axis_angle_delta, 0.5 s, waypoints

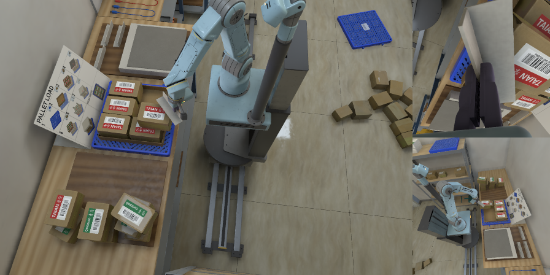R 312 250 246, 10 5 -99, 75 66 11, 2. Base. Camera 120 855 1391, 4 -39 -92, -99 -10 0

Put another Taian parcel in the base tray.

position: -2.0 5.7 -0.1; rotation: 0.06 -0.14 -0.99 35.9; gripper: 0.0
base: 0.0 0.0 0.0
